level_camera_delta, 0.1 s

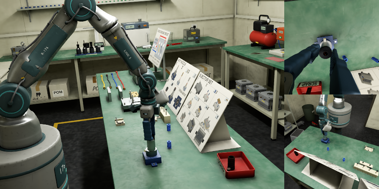R -1 562 1215, 2 100 9, 25 -10 96, 35. Base. Camera 684, -2 30 95, 100 7 0

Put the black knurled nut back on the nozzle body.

R508501496499563500485 B500500500
